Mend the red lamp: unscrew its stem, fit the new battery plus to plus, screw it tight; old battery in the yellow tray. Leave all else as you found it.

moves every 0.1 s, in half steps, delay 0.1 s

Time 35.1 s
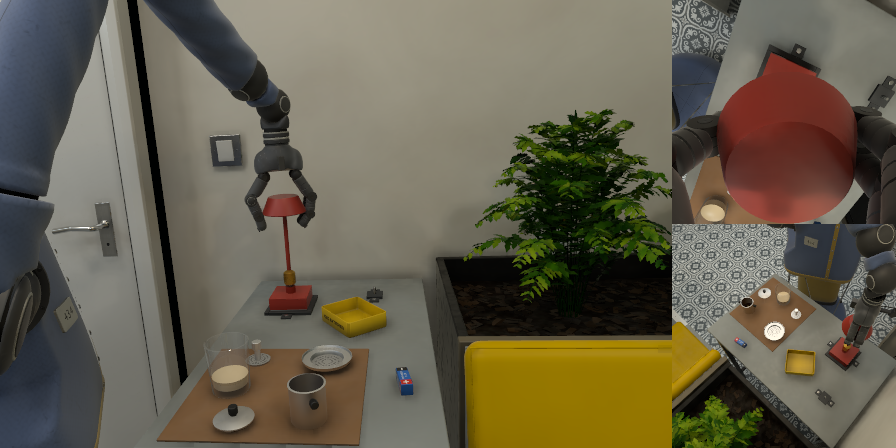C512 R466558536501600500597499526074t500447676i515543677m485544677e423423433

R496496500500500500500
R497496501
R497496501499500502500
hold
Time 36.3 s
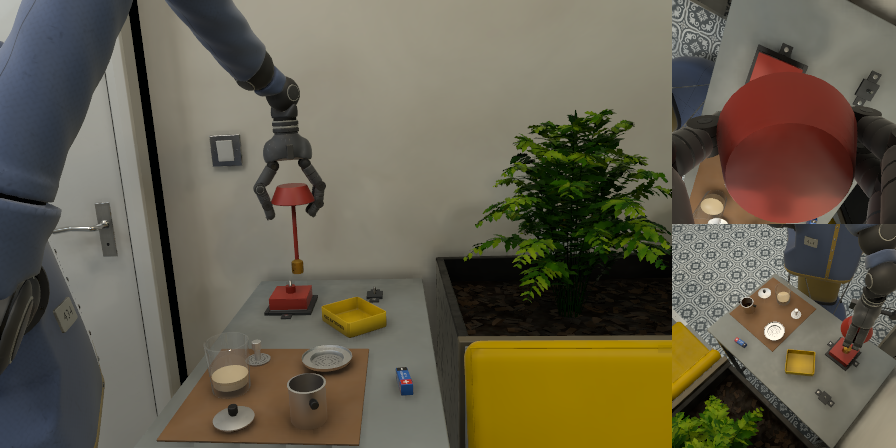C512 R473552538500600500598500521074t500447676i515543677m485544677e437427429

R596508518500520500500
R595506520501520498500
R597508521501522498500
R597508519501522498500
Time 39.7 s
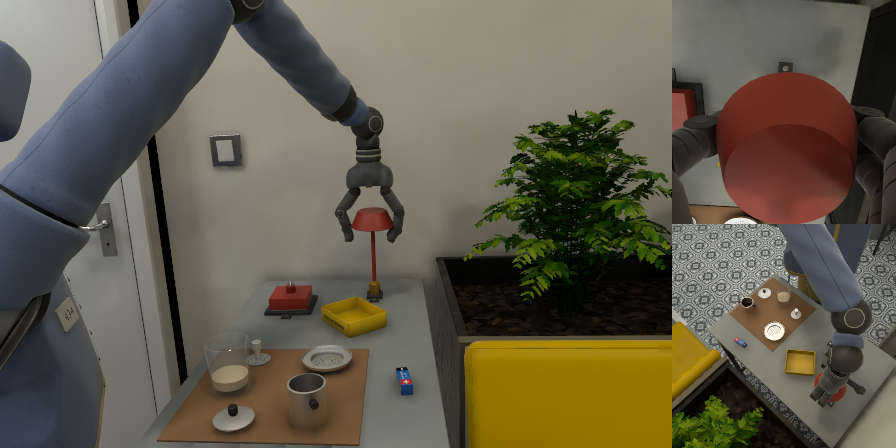C512 R517571545500600501600500491079t500444676i515545677m485547677e462448443

R497498501t500480500i500523500m500523500
R497492501t500487500i500518500m500518500
R497480501t500497500i500509500
R497462501m500502500
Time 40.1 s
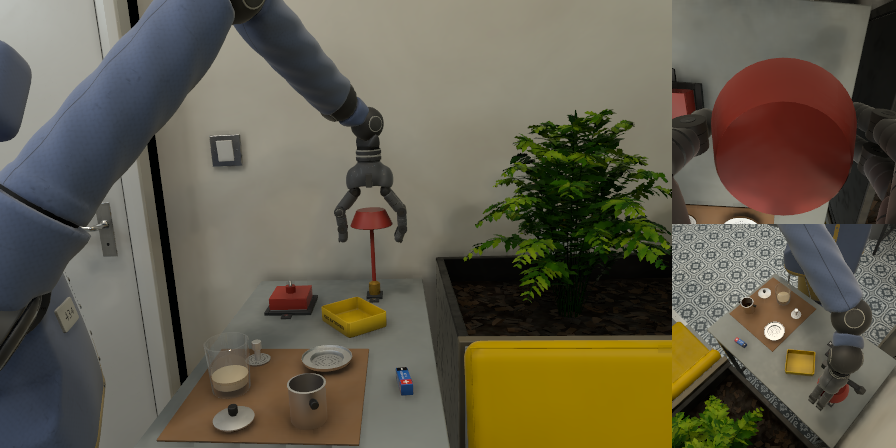C512 R517571545500600501600500491112t500429676i515564678m485564678e462448443

R497438501
R497420501
R497414501
R496414500
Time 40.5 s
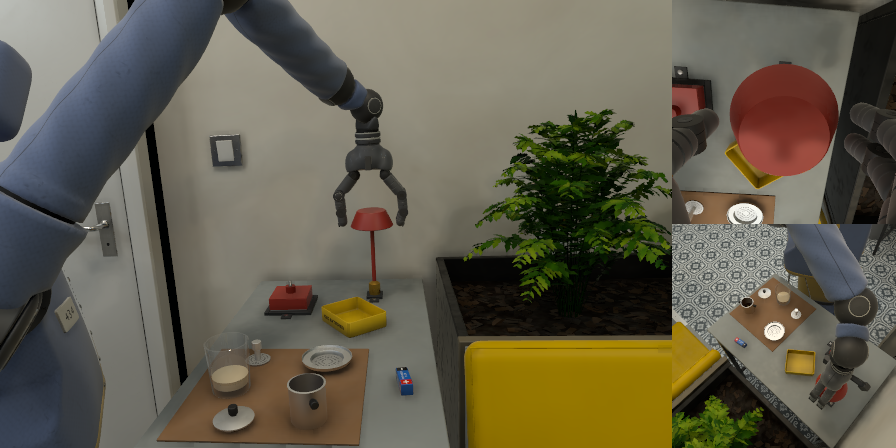C512 R517558545500600502600500491116t500430676i515569678m485569678e457443442

R494416500500504500500
R480430497498516499500t500505500i500495500m500495500
R453466493497540501500t500505501i500496501m500496501
R429504491499560502500t500501500i500498500m500498500
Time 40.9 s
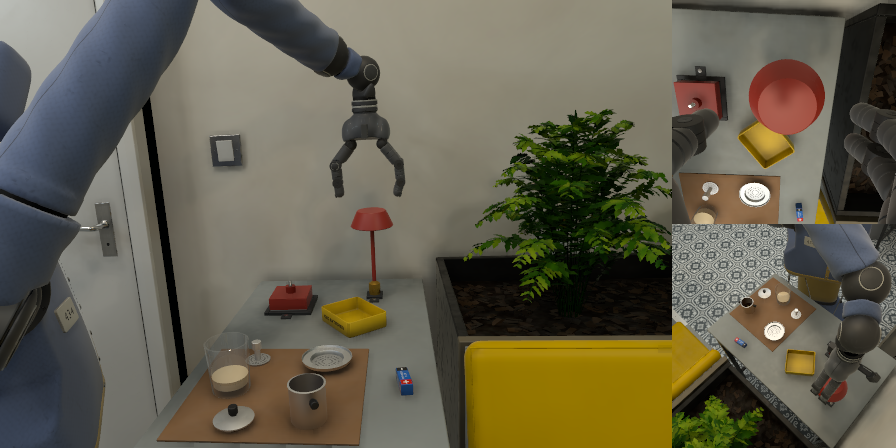C512 R516541545500600501599500485115t500430676i515568678m485568678e450438440

R418532487499572502500t500501500i500497500m500497500
R412544485499576502500t500509501i500492501m500491501
R409548486499576502500t500502500i500499500m500498500
R411548486499576502500m500501500
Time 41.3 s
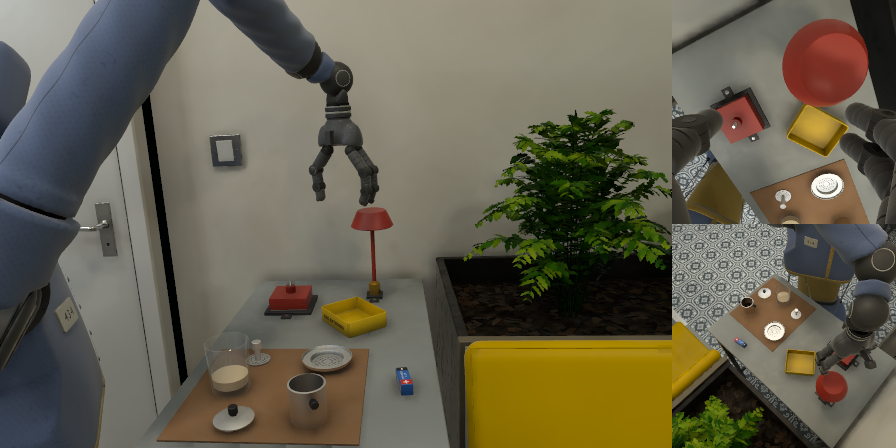C512 R499547542500600501579501438105t500435677i515563678m485563678e455438432

R413550487499576502500
R415556488499572502500
R422566491499566502500
R433576492499558502500
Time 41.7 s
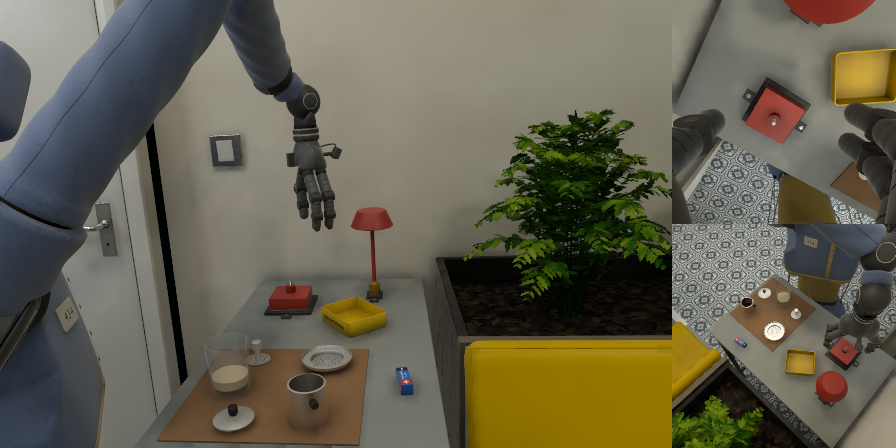C512 R480558539501600501533501406106t500435677i515563678m485563678e466443427

R445584493499546502500
R457590495499534502500
R472592496499524502500
R482582498499514502500
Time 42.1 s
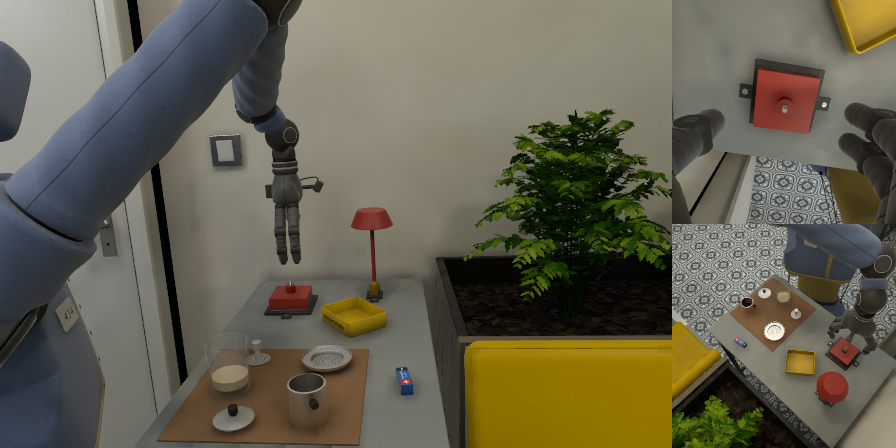C512 R468577537501600500497500400106t500435677i515563678m485563678e477454430

R489560500500506500500e523532519
R494536500500502500500e510518512
R496514500
hold
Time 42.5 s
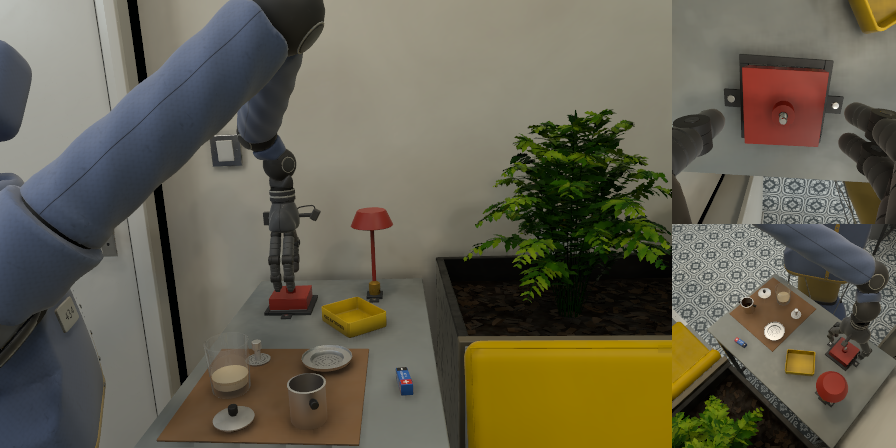C512 R466591536500600500490500401106t500435677i515563678m485563678e483461434

hold
hold
hold
R497508501
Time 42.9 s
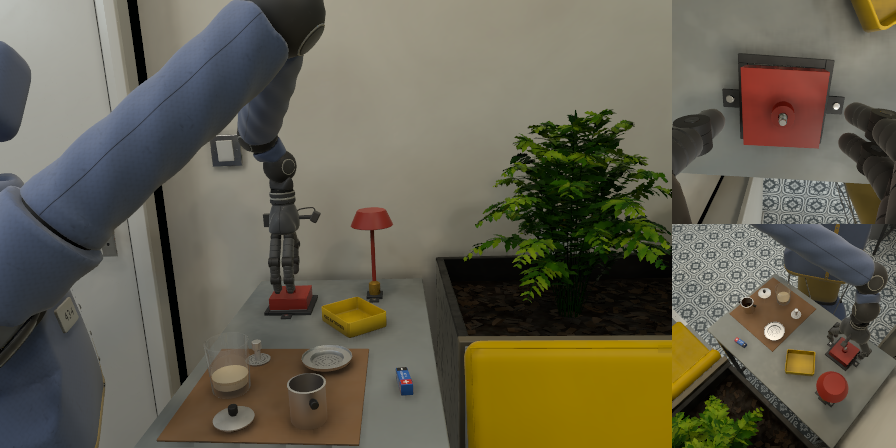C512 R466591536500600500490500400106t500435677i515563678m485563678e483462434

R497520501500498500500
R499534502
R499544502
R497540501
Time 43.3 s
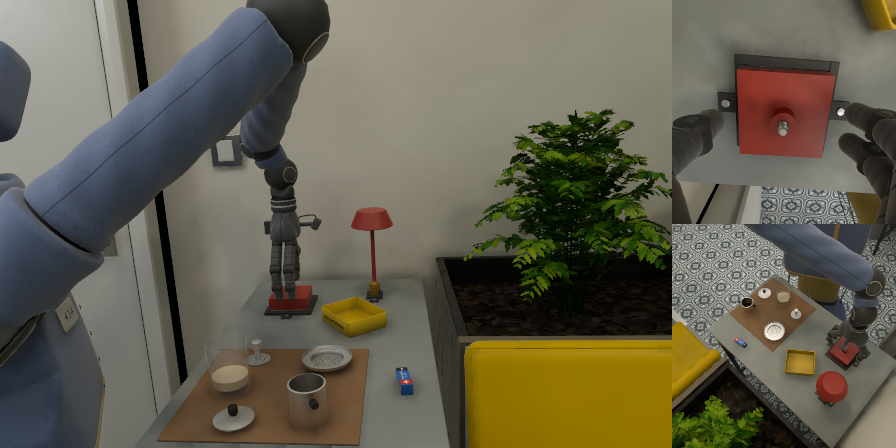C512 R466597536500600500491500400106t500435677i515563678m485563678e484464435

R497526501t500504500i500496500m500496500
R496510500501498498500t500512500i500488500m500488500
R496502499i500488500m500488500
Rt500509500i500495500m500495500
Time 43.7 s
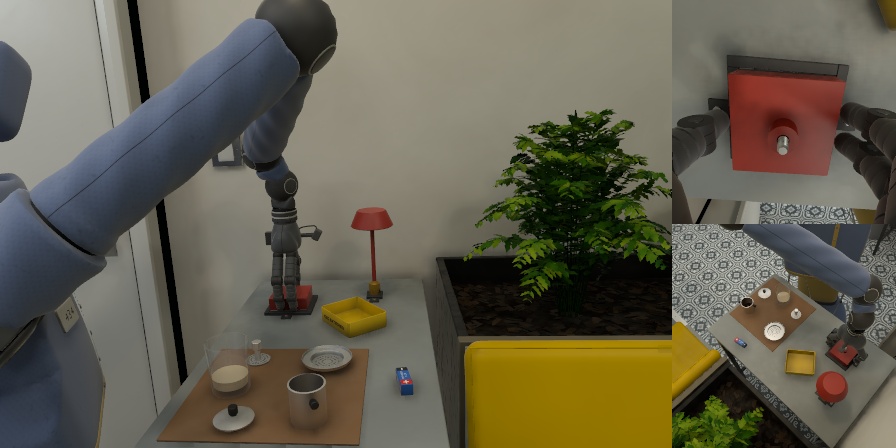C512 R466602536500600500491500400097t500439677i515559678m485559678e486468437

Rt500495500
Rt500498500i500496500m500496500
R497498501t500505500i500491500m500491500
Rt500515499i500485499m500485499
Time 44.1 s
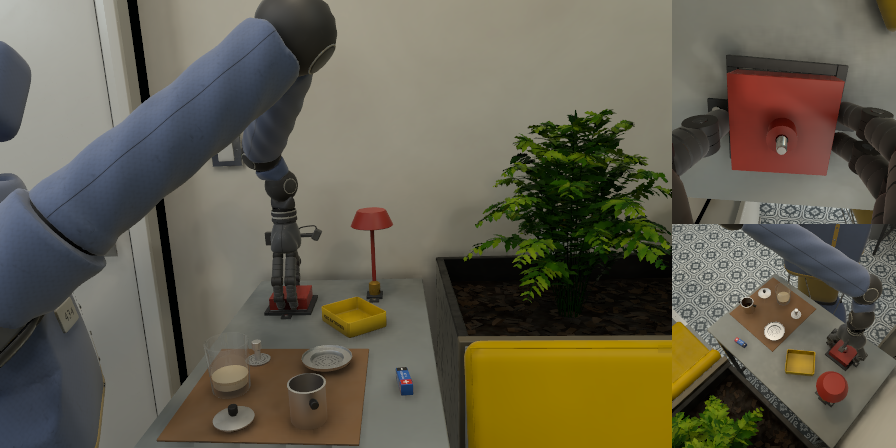C512 R466602536500600500492500400088t500442677i515553678m485553678e486468437

hold
R497486501t500516499i500486499m500486499
R497470501
R497448501e483472487
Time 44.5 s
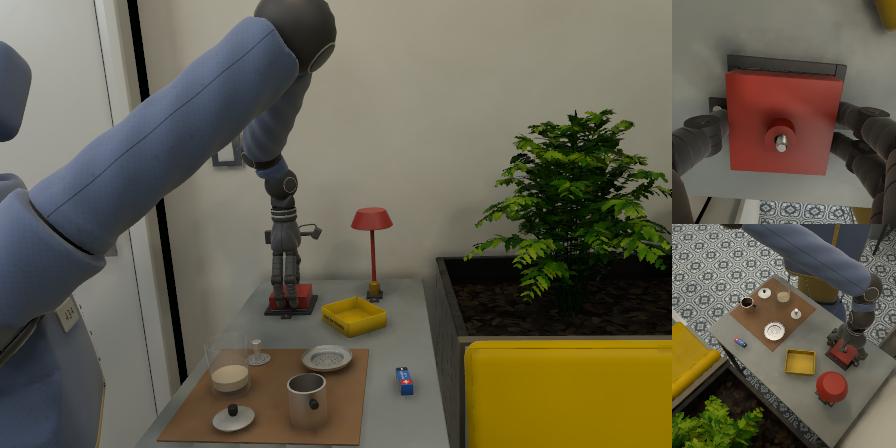C512 R466602536500600500492500400084t500443677i515551678m485551678e486467437

R497428501
R497416501
R498416499
R490434488
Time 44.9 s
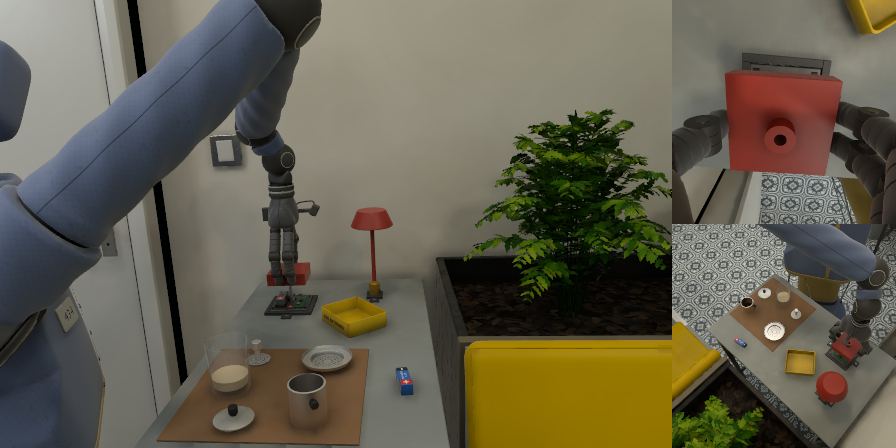C512 R466585536500600500492500400084t500443677i515550678m485550678e482460432

R479458469
R470490444e506486455
R459514425e517496449
R453530419e523506449
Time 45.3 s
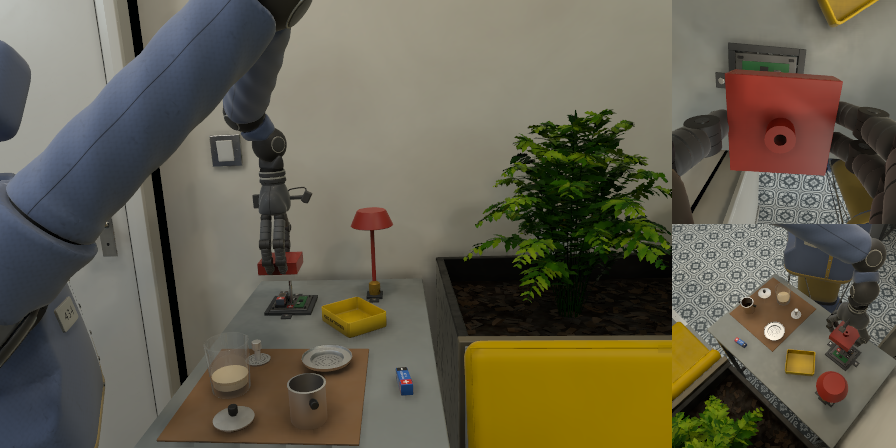C512 R461579527501600500492500400084t500443677i515550678m485550678e480454424

R453534419499502502500e525510450
R453536419
R454536421
R459544432
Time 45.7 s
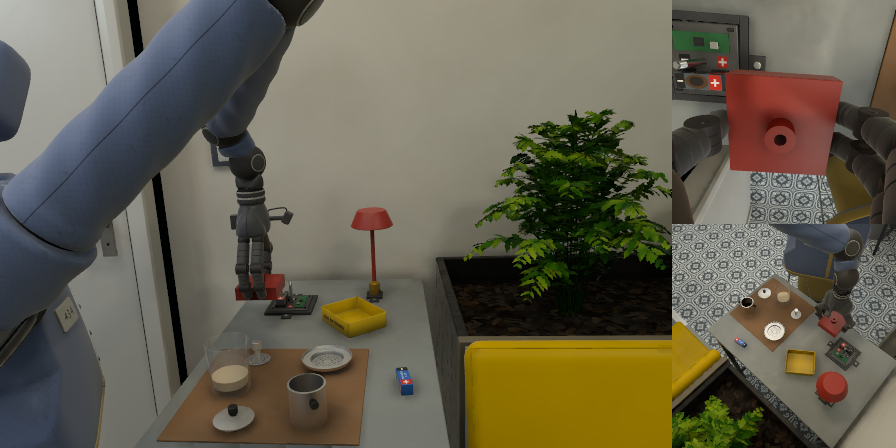C512 R453586511500600501491501400084t500443677i515550678m485550678e484455413

R467554445500502500500
R480560467e523528506
R493558489e520530522
R497544501e517528523
